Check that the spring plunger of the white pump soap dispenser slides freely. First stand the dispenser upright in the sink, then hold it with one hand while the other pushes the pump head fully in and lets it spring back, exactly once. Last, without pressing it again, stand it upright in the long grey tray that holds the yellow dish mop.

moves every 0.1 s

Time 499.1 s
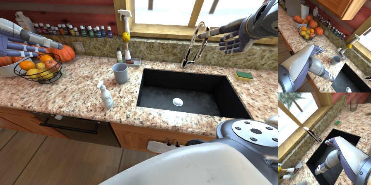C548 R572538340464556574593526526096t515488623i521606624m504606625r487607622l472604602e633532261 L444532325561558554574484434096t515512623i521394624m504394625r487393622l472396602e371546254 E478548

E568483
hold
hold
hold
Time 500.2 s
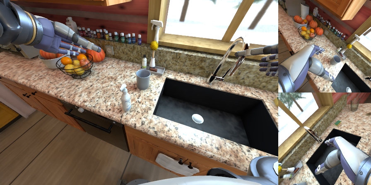C546 R589540326476556579596525511096t515488623i521606624m504606625r487607622l472604602e636533237 L462533333569558543561484423096t515512623i521394624m504394625r487393622l472396602e377547276 E489546

R489512519499491498500e504510520
R484518527498488498500e505514529
R479524533498485497500e504518536
R473530536498482496500e502522540
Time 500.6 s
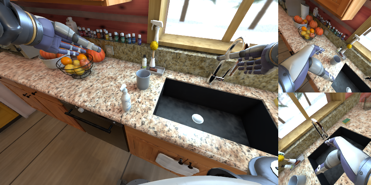C546 R582548337465559572594522527096t515488623i521606624m504606625r487607622l472604602e638538247 L462533333569558543561484423096t515512623i521394624m504394625r487393622l472396602e377547276 E489546

R465536537499480496500e500526543
R458541537499478496500e497533547
R451546534500476496500e493538547
R444550529500474496500e490543547
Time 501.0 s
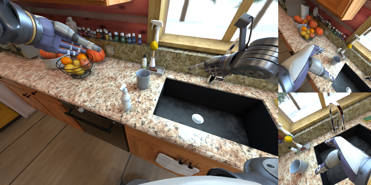C546 R563565350447563557581518555096t515488623i521606624m504606625r487607622l472604602e637551266 L462533333569558543561484423096t515512623i521394624m504394625r487393622l472396602e377547276 E489546

R439552522501474496500
R434552515503473496500
R432551506504474496500
R432547498505475497500
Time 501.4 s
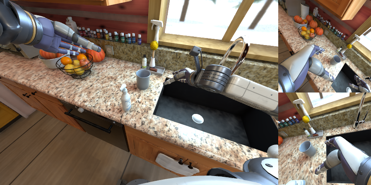C546 R537585355434565538557511581096t515488623i521606624m504606625r487607622l472604602e630570282 L462533333569558543561484423096t515512623i521394624m504394625r487393622l472396602e377547276 E489546

R434542491505477498500
R439536486505479499500
R444530483505481500500
R453524483505484500500
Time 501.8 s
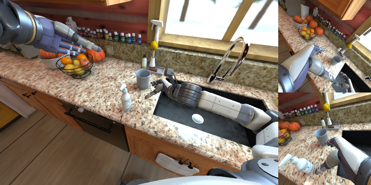C546 R512599349426563522532504595096t515488623i521606624m504606625r487607622l472604602e619587290 L462533333569558543561484423096t515512623i521394624m504394625r487393622l472396602e377547276 E489546

R463517484505487501500
R474511487504491501500
R484507492502494501500
R493502497
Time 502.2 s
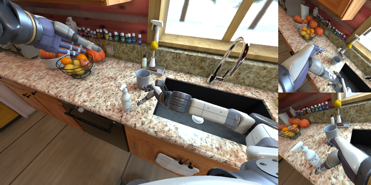C546 R503603344423562516520500598096t515488623i521606624m504606625r487607622l472604602e613594292 L462533333569558543561484423096t515512623i521394624m504394625r487393622l472396602e377547276 E489546

hold
R500500500
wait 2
R489506502t500510501i500490501m500489500r500489500l500492504
R478512505t500505502i500497501m500499500r500494500l500496502
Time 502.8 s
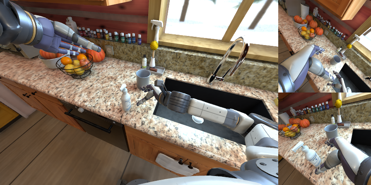C546 R501604344423562516520500598096t515490624i521603625m504604625r488604622l472603603e612596293 L462533333569558543561484423096t515512623i521394624m504394625r487393622l472396602e377547276 E489546

R468518507500501501500t500519504i500490503m500493501r500493500l500495503
R465519508t500503500i500497500m500500499r500497500l500499500
R467518507t500515501i500491501m500494500l500497501
R473514506t501525499i500487501m500492500
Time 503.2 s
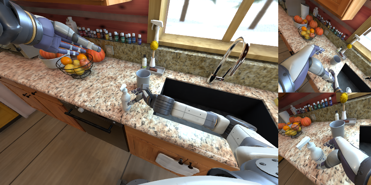C546 R488611347423561516521500598077t515503626i521592628m504599625r488597622l472597606e599606297 L462533333569558543561484423096t515512623i521394624m504394625r487393622l472396602e377547276 E489546

R480511504t500495498i500508497m500497500
R486508503t500487498i500513497
R492504502
hold
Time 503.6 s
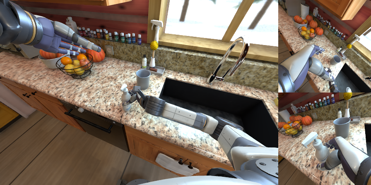C546 R482614349423561517521500598080t515500625i521594627m504595625r488596622l472596606e592610298 L462533333569558543561484423096t515512623i521394624m504394625r487393622l472396602e377547276 E489546

hold
hold
Rt500510501i500504499m500497500
Rt501523501i500497501m500494500
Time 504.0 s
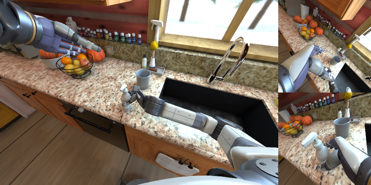C546 R482614349423561517521500598080t515500625i521595627m504595625r488596622l472596606e592610298 L462533333569558543561484422096t515512623i521394624m504394625r487393622l472396602e377547276 E489546

Rt500498500i500504498m500501500
Rm500503500
hold
Rm500501500
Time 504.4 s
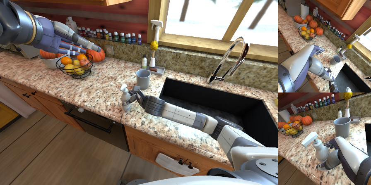C546 R482614349423561517521500598080t515500625i520595627m504595625r488596622l472596606e592610298 L462533333569558543561484423096t515512623i521394624m504394625r487393622l472396602e377547276 E489546

hold
Rt500501500i501507498m500499500
Rt500512501i500502499m500496500
Rt501522501i500496501m500494500
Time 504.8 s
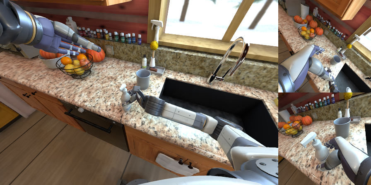C546 R482614349423561517521500598079t515501625i521596627m504594625r488596622l472596606e592610298 L462533333569558543561484423096t515512623i521394624m504394625r487393622l472396602e377547276 E489546

Rt501524499i500493501m500494500
Rt500489499i500506498m500503500
Rt499480498i501507497
R500501500t499478499i500504498m500505500
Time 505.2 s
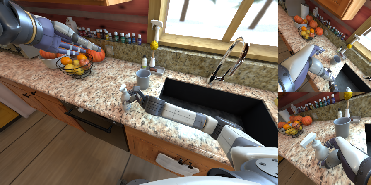C546 R482614349423561517521500598075t515505625i521596626m504593625r488596622l472596606e592610298 L462533333569558543561484423096t515512623i521394624m504394625r487393622l472396602e377547276 E489546

Rt500492499i500499499
Rt500499500
Rt500505500i500496500m500495500r500495500l501485503
Rt500505500i500495500
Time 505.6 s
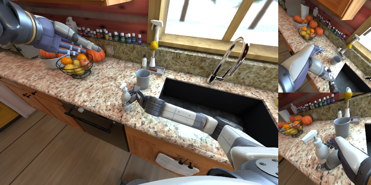C546 R482614349423561517521500598081t515498624i521595625m504594625r488595622l472593607e592610298 L462533333569558543561484423096t515512623i521394624m504394625r487393622l472396602e377547276 E489546

Rt500505500i500495500m500495500r500495500
Rt500505500i500496500m500495500r500495500l500493501
Rt500505500i500495500m500495500r500495500l500494500
Rt500505500i500495500m500495500r500495500l500494500
